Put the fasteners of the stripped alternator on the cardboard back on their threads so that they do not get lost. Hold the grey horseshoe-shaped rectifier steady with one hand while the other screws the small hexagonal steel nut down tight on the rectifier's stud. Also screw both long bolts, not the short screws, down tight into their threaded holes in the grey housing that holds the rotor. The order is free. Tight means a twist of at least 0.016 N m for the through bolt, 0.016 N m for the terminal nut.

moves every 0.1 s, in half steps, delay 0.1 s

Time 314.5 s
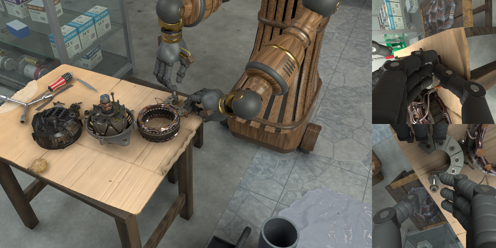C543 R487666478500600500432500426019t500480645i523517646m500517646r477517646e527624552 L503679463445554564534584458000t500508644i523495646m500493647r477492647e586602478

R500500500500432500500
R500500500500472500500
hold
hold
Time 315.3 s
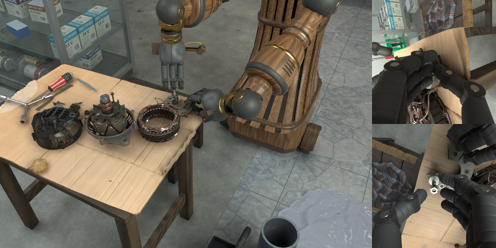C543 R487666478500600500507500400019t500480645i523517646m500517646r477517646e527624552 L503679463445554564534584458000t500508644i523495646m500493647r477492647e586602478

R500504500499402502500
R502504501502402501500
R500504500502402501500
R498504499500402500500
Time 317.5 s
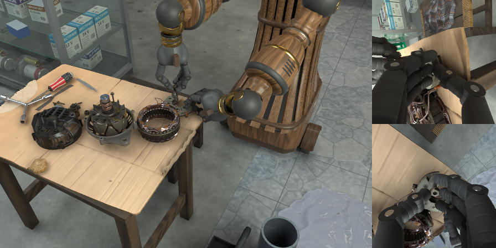C543 R486669478500600500597500526011t500486645i523508646m500515647r477507647e527624552 L503679463445554564534584458000t500508644i523495646m500493647r477492647e585602478

Rt500503499i500500499m500498499r500499499
Rt500507498i500499499m500496499r500499499
Rt500510496i500498498m500495498r500497498
Rm500494498
hold
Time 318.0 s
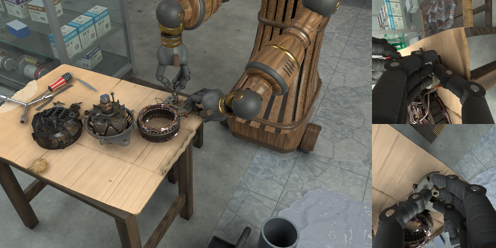C543 R486669478500600500597500526009t500488645i523506645m500515647r477503646e527624552 L503679463445554564534584458000t500508644i523495646m500493647r477492647e585602478

Rt500506498i500499500m500493498
Lt500497498i500501499m500504498r500504498
hold
R500498500500522500500 Lr500504499
R499498502500562500500 Lt500497499
R501500503500590500500
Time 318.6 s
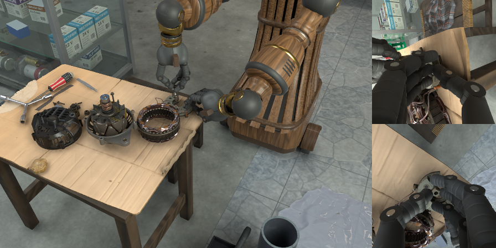C543 R486669478500600500598500519008t500489644i523504645m500515647r477502645e527624552 L503679463445554564534584458000t500507643i523496645m500493647r477492646e585602478

R502500501500598500500
R502498501500598500500
R500498500500598500500
R500500500500598500500
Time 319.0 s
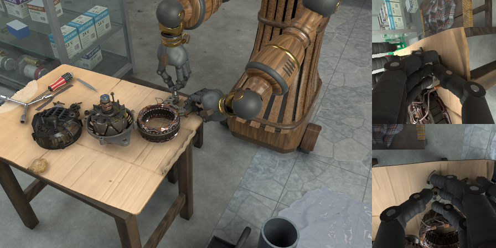C543 R486669478500600500587500450008t500489645i523504645m500515647r477501645e527624552 L503679463445554564534584458000t500507644i523496645m500493647r477492647e586602478

R502500501500598500500
R503500499500598500500m500492497
R503500499500598500500
R501500498500598500500t500507497
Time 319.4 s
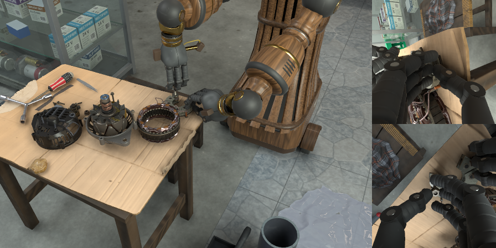C543 R487669478500600500529500404008t500489645i523504645m500515647r477501645e528624552 L503679463445554564534584458000t500507644i523496645m500493647r477492647e586602478

R501500498498598499500m500493498
R501498498498598499500
R503500499500598500500
R501500498500570500500
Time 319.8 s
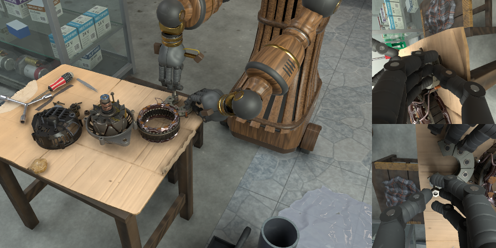C543 R487669478500600500455500411008t500489645i523504645m500515647r477501645e528624553 L503679463445554564534584458000t500507644i523496645m500493647r477493647e586602478

R501500498500528500500
hold
hold
R501498498500542500500
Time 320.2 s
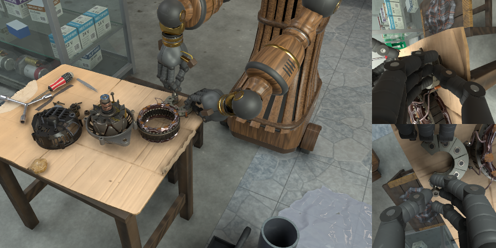C543 R487669478500600500429500429008t500489645i523504645m500515647r477501645e528624552 L503679463445554564534584458000t500507644i523496645m500493647r477493647e586602478

R501500498500584500500
R501500498500596500500
R501500498500598500500
R499500497500598500500
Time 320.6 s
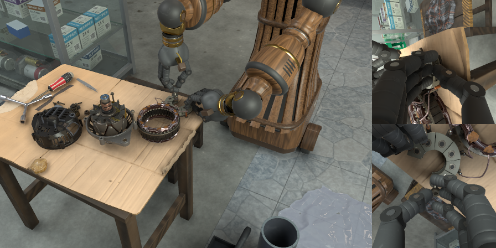C543 R487669478500600500404500472008t500489645i523504645m500515647r477501645e528624552 L503679463445554564534584458000t500507644i523496645m500493647r477493647e586602478

R499500497500598500500
R499500497500598500500
R498500499500598500500
R498500499500598500500
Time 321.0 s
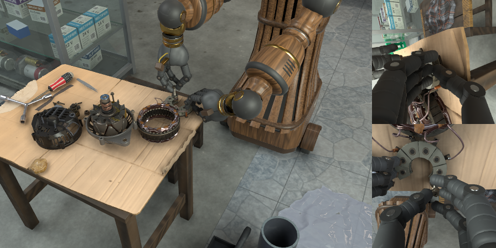C543 R487669478500600500411500546008t500489645i523504645m500515647r477501645e528624552 L503679463445554564534584458000t500507644i523496645m500493647r477493647e586602478

R498500499500598500500
R498500499500598500500
R497500501500598500500
R499500502500600500500 Lt500499500i500499501m500503499r500503499
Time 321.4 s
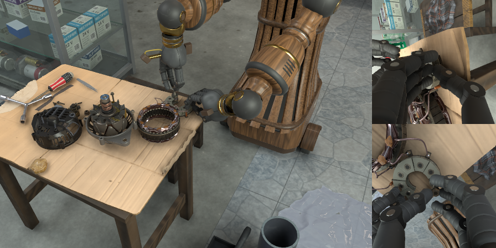C543 R487669477500600500467500594008t500489645i523504645m500515647r477501645e528624551 L503679463445554564534584458000t500507644i523496645m500493647r477492647e586602478

R499500502500586500500
R499500502500548500500t500506498m500491497 Lt500499500
hold
hold
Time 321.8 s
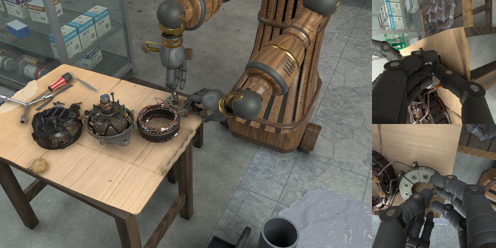C543 R487669477500600500525500597008t500489645i523504645m500515647r477501645e528624552 L503679463445554564534584458000t500507644i523495646m500493647r477492647e586602478

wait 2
Rt500504498m500495498
Rt500501500m500499500
Rt500499500i500501500m500501500r500501500
Rt500498500i500503500m500502500r500503500
Rt500496500i500504500m500504500r500504500
Rt500495500i500508501m500505500r500508501
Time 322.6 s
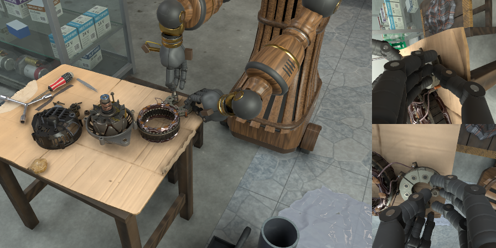C543 R487669477500600500525500597011t500487645i523505645m500516647r477502645e528624552 L503679463445554564534584458000t500507644i523495646m500493647r477492647e585602478

Rt500493500i500511502m500505500r500513502
Ri500510502m500501500r500512502
Rr500509501
Rm500498499
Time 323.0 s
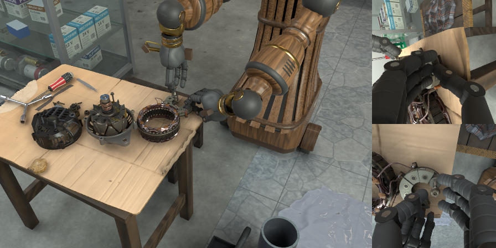C543 R487669477500600500525500597022t500481645i523515646m500521647r477514646e528624552 L503679463445554564534584458000t500507644i523495646m500493647r477492647e585602478

Ri500502500
hold
R501498498500488500500
R501498498500450500500
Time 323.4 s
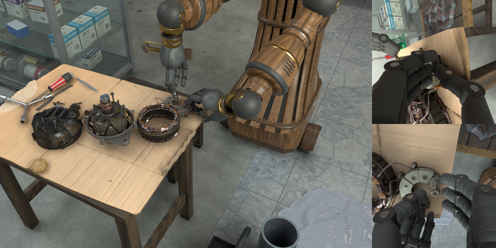C543 R487669477500600500524500597021t500480645i523519647m500519646r477518647e528624552 L503679463445554564534584458000t500507644i523495646m500493647r477492647e585602478

R502500501500416500500
R502500501500404500500
R502500501500402500500
R502500501500402500500
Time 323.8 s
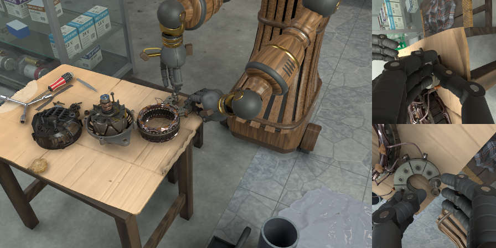C543 R487669477500600500463500593021t500479645i523519647m500519646r477519647e528624552 L503679463445554564534584458000t500507644i523495646m500493647r477492647e585602478

R502500501500402500500
R502498501500402500500
R502498501500402500500
R500500500500402500500
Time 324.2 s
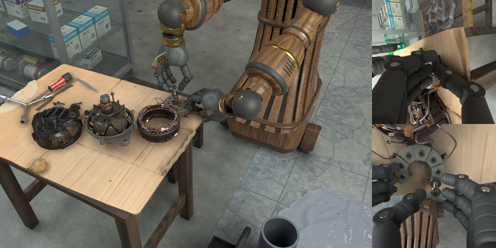C543 R487669478500600500409500542021t500479645i523519647m500519646r477519647e528624552 L503679463445554564534584458000t500507644i523495646m500493647r477492647e585602478

R499500502500402500500
R499500502500402500500
R501500503500402500500
R499500502500400500500
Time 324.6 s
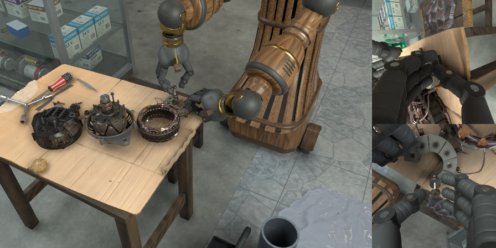C543 R487669478500600500405500468021t500479645i523519647m500519646r477519647e528624552 L503679463445554564534584458000t500507644i523495646m500493647r477492647e585602478

R499498502500400500500
R499498502500402500500
R499500502500402500500
R497500501500402500500
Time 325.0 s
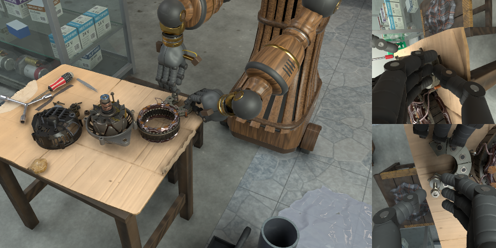C543 R487669478500600500454500411021t500479645i523519647m500519646r477519647e528624553 L503679463445554564534584458000t500507644i523495646m500493647r477492647e585602478

R497500501500402500500
R498500499500402500500
R498500499500402500500
R498500499500402500500
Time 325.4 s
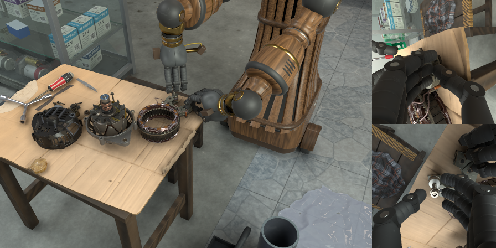C543 R487669478500600500527500404021t500479645i523519647m500519646r477519647e528624553 L503679463445554564534584458000t500507644i523495646m500493647r477492647e585602478

R498500499502402501500
R498498499499402502500
R500498500500402500500
R500500500500402500500
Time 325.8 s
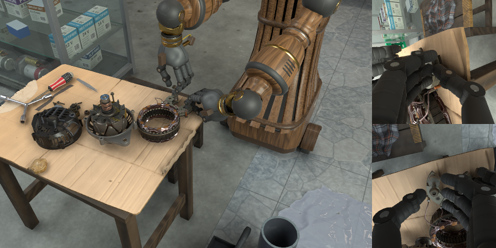C543 R486669478500600500586500449021t500479645i523519647m500519646r477519647e527624552 L503679463445554564534584458000t500507644i523495646m500493647r477492647e585602478

R499500497500402500500
R499500497500402500500
R501500498500428500500
R500500500500468500500
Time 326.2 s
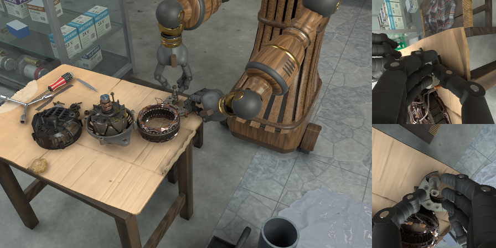C543 R486669478500600500598500519021t500479645i523519647m500519646r477519647e527624552 L503679463445554564534584458000t500507644i523495646m500493647r477492647e585602478

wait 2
Rt500502500i500499500r500499500
Rt500506500i500495500m500496500r500495500
hold
Rt500506500i500495500m500496500r500495500
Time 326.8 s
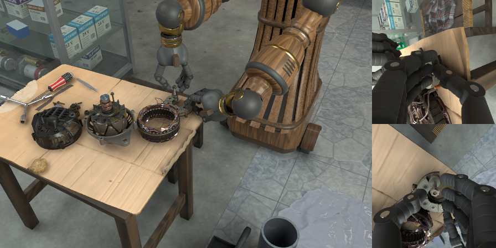C543 R486669478500600500596500526019t500481645i523517647m500518646r477517647e527624552 L503679463445554564534584458000t500507644i523495646m500493647r477492647e585602478

Rt500506500i500495500m500496500r500495500
Rt500506500i500495500m500496500r500495500
Rt500501500i500495500m500501500r500495500
Ri500495500m500501500r500495500
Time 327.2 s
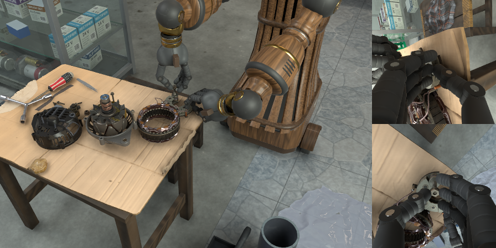C543 R486669478500600500596500526010t500487646i523511647m500514647r477511647e527624552 L503679463445554564534584458000t500507644i523495646m500493647r477492647e585602478

Ri500495500r500495500
Rt500505498i500499499m500498499r500500499
Rt500508497i500499499m500496499r500499499
Rt500511495i500498498m500495498r500498498
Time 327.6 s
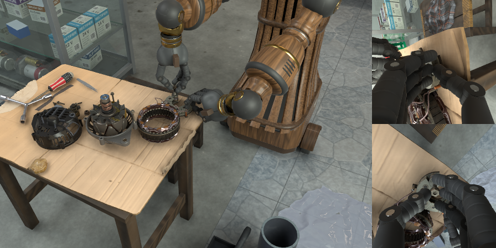C543 R486669478500600500596500526010t500487645i523506647m500515647r477506647e527624552 L503679463445554564534584458000t500507644i523495646m500493647r477492647e585602478

Rt500509496m500494498
R500498500500526500500t500508497m500493498
R501498503500566500500 Lt500497498i500501499m500504498r500505498
R501500503500592500500t500506498
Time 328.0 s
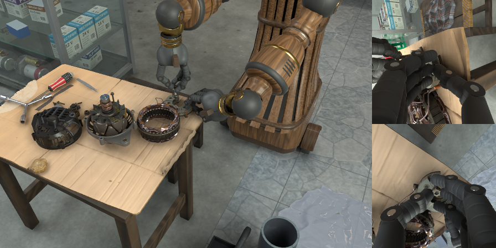C543 R486669478500600500598500518008t500490644i523505645m500516647r477505645e527624552 L503679463445554564534584458000t500507644i523495646m500493647r477492647e586602478

R500500500500598500500m500492497
R500498500500598500500 Lt500497499m500504499
R502498501500598500500
R502500501500598500500
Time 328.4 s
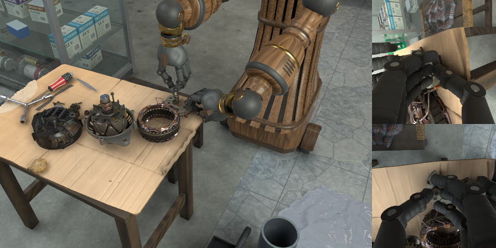C543 R486669478500600500586500448008t500490645i523505645m500516647r477505645e527624552 L503679463445554564534584458000t500507644i523496645m500493647r477492647e586602478

R501500498500598500500
R501500498500598500500
R503500499500598500500 Lr500504499
R503500499500600500500
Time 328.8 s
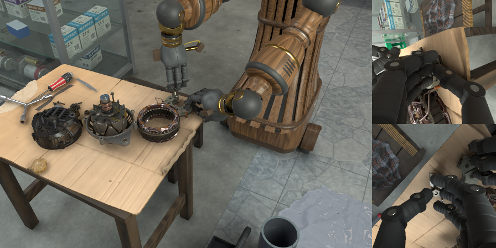C543 R486669478500600500527500404008t500490645i523505645m500515646r477505645e527624553 L503679463445554564534584458000t500507644i523496645m500493647r477493647e586602478

R502498497500600500500
R502498497500598500500
R502500497497598501500
R502500497497598501500
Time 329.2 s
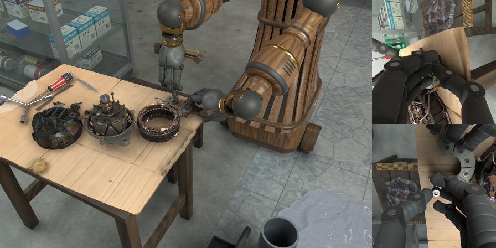C543 R487669479500600501453501412008t500490645i523505645m500515646r477505645e528624552 L503679463445554564534584458000t500507644i523496645m500493647r477493647e586602478

R502498497500598500500
R501500498500598500500
R501500498500598500500
R501498498500598500500
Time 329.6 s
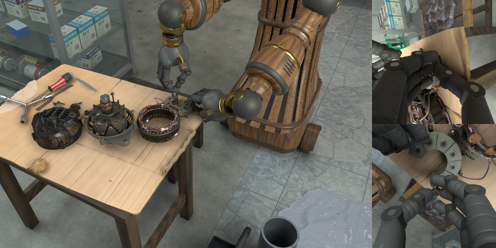C543 R487669478500600500405500468008t500490645i523505645m500515646r477505645e528624552 L503679463445554564534584458000t500507644i523496645m500493647r477493647e586602478

R499500497500598500500
R499500497498598499500
R498498499500598500500
R498500499500598500500
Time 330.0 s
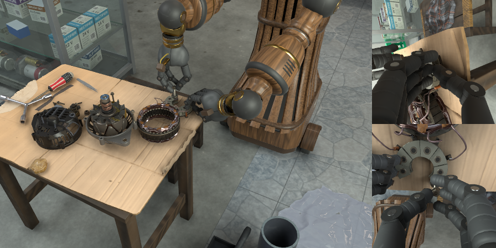C543 R487669478500600500409500542008t500490645i523505645m500515646r477505645e528624552 L503679463445554564534584458000t500507644i523496645m500493647r477493647e586602478

R498500499500600500500
R499500502500600500500 Lt500499500i500499501m500503499r500503499
R499500502500598500500
R497500501500598500500 Lt500499500
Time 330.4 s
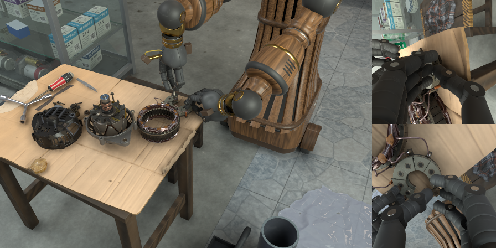C543 R487669477500600500464500593008t500490645i523505645m500515646r477505645e528624552 L503679463445554564534584458000t500507644i523496645m500493647r477492647e585602478

R498500499500592500500
R500500500500556500500
R500498500500518500500
hold
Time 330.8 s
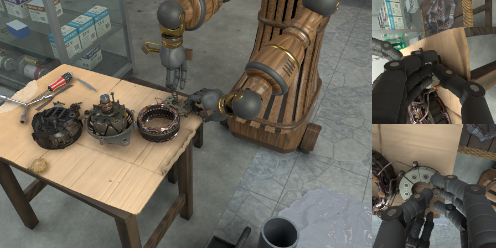C543 R487669477500600500524500597008t500490645i523505645m500516646r477505645e528624552 L503679463445554564534584458000t500507644i523495646m500493647r477492647e585602478

R500500500
Rt500505497m500494498
Rt500502499m500498499
Rt500499500i500501500m500501500r500501500
Rt500498500i500503500m500502500r500503500
Rt500496500i500504500m500503500r500504500
Rt500495500i500505500m500504500r500505500
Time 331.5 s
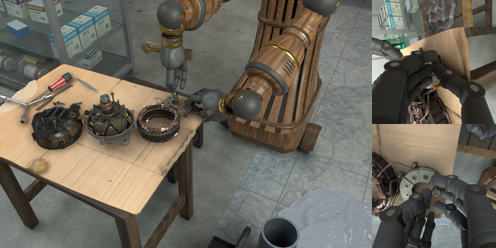C543 R487669477500600500525500597012t500488645i523506645m500518647r477506645e528624552 L503679463445554564534584458000t500507644i523495646m500493647r477492647e585602478

Rt500492500i500510501m500506500r500510501
Rt500493500i500510502m500503500r500510502
Rm500499500
Ri500504501m500497500r500504501
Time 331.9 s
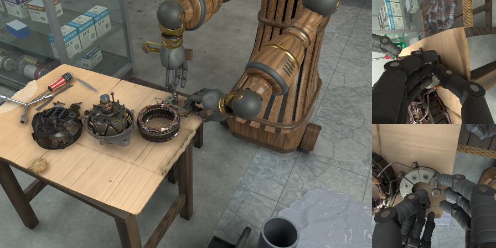C543 R487669477500600500525500597024t500481645i523516646m500522647r477516646e528624552 L503679463445554564534584458000t500507644i523495646m500493647r477492647e585602478

R500500500500494500500m500497500
R502498501500458500500
R502498501500420500500i500501500r500501500
R502500501500404500500
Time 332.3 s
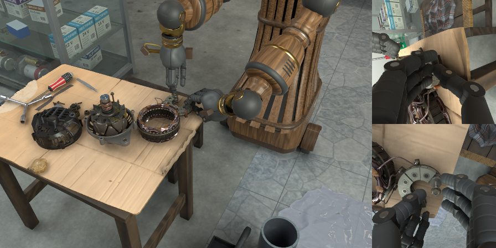C543 R487669477500600500503500600022t500479645i523518647m500519647r477518646e528624552 L503679463445554564534584458000t500507644i523495646m500493647r477492647e585602478

R502500501500402500500
R502500501500402500500
R500500500500402500500
R500500500500402500500
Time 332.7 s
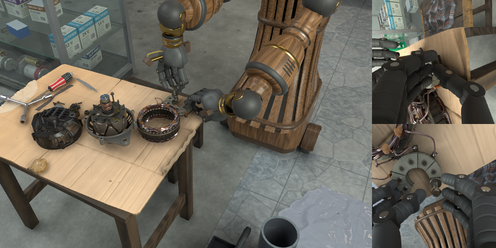C543 R487669478500600500434500575022t500479645i523519647m500519647r477519646e528624552 L503679463445554564534584458000t500507644i523495646m500493647r477492647e585602478

R502498501500402500500
R502498501500402500500
R501500503500402500500
R499500502500402500500
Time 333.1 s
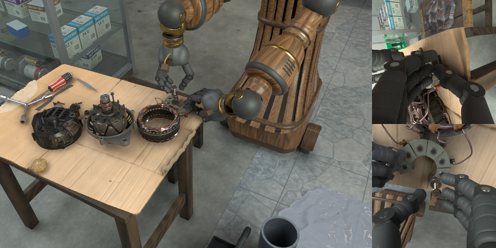C543 R487669478500600500400500509022t500479645i523519647m500519647r477519646e528624552 L503679463445554564534584458000t500507644i523495646m500493647r477492647e585602478

R499500502500402500500
R499498502500402500500
R499498502500402500500
R499500502500402500500
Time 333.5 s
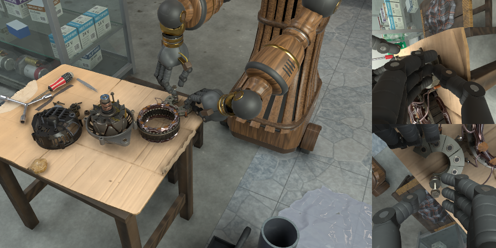C543 R487669478500600500422500438022t500479645i523519647m500519647r477519646e528624552 L503679463445554564534584458000t500507644i523495646m500493647r477492647e585602478

R499500502500402500500
R498500499500400500500
R498500499500400500500
R497500501500402500500
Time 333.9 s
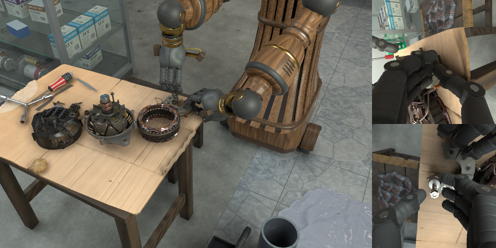C543 R487669478500600500486500401022t500479645i523519647m500519647r477519646e528624553 L503679463445554564534584458000t500507644i523495646m500493647r477492647e585602478

R497498501500402500500
R498498499500402500500
R498500499500402500500
R498500499500402500500
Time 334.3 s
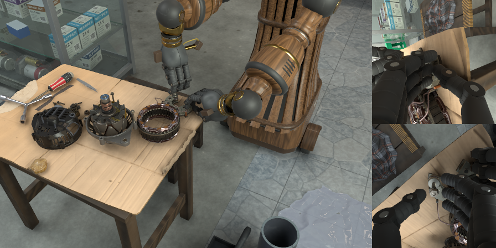C543 R487669478500600500558500419022t500479645i523519647m500519647r477519646e527624552 L503679463445554564534584458000t500507644i523495646m500493647r477492647e585602478

R498500499499402502500
R500500500499402502500
R501500498502402501500
R501498498502402501500
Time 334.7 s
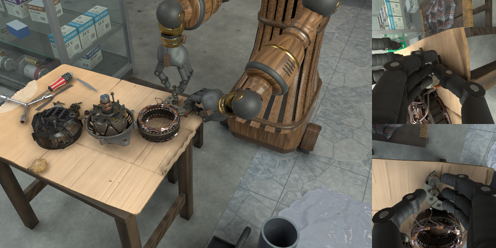C543 R486669478500600500598500481022t500479645i523519647m500519647r477519646e527624553 L503679463445554564534584458000t500507644i523495646m500493647r477492647e585602478

R501500498500420500500
R500500500500460500500
R500500500500490500500
hold
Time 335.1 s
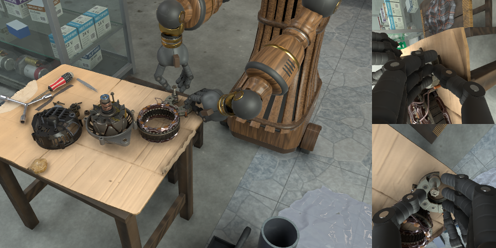C543 R486669478500600500596500527022t500479645i523519647m500519647r477519646e527624552 L503679463445554564534584458000t500507644i523495646m500493647r477492647e585602478

hold
Rt500505500i500495500m500495500r500495500
hold
Rt500505500i500495500m500495500r500495500
Rt500505500i500495500m500495500r500495500
Rt500505500i500495500m500495500r500495500
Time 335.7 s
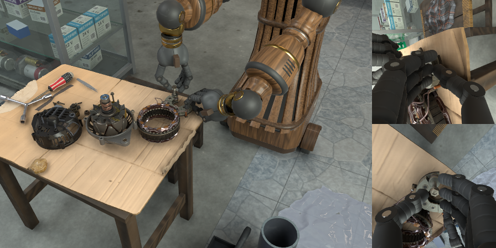C543 R486669478500600500596500527014t500483645i523514647m500515647r477514647e527624552 L503679463445554564534584458000t500507644i523495646m500493647r477492647e585602478

Rt500505500i500495500m500500499r500495500
Rt500500499i500495500m500500499r500495500
Ri500495500r500495500
Rt500502500i500499500r500500499
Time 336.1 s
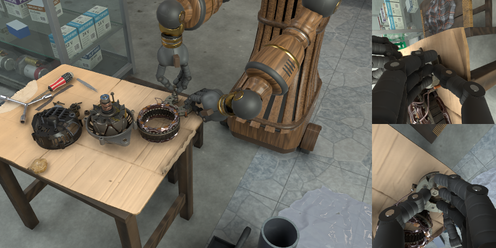C543 R486669478500600500596500526010t500486645i523509647m500515647r477509647e527624552 L503679463445554564534584458000t500507644i523495646m500493647r477492647e585602478

Rt500506499i500499499m500498499r500500499
Rt500509498i500499499m500496499r500499499
Rt500509496i500497498m500495498r500497499
R500498500500520500500i500498499m500494498
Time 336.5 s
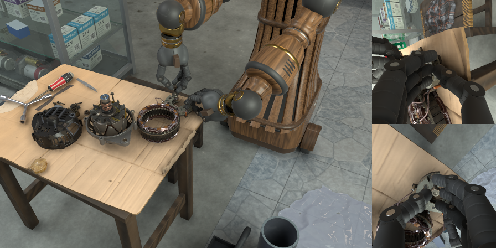C543 R486669478500600500596500526008t500489645i523506646m500515647r477507646e527624552 L503679463445554564534584458000t500507644i523495646m500493647r477492647e585602478

R499498502500558500500t500507497i500498499m500492498
R499500502500588500500
R501500503500598500500t500506498m500491497
R502498501500598500500
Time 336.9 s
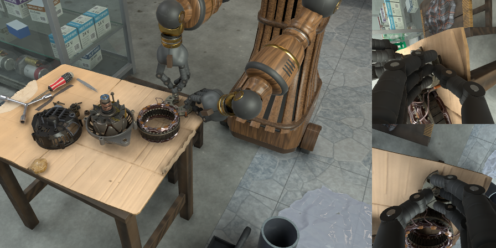C543 R486669478500600500598500478008t500490644i523504645m500515647r477505645e527624552 L503679463445554564534584458000t500507644i523495646m500493647r477492647e585602478

R502500501500598500500r500499500
R502500501498598499500 Lt500498499r500504499
R502500501498598499500 Lt500497498i500502499m500504498r500505498
R501500498500598500500
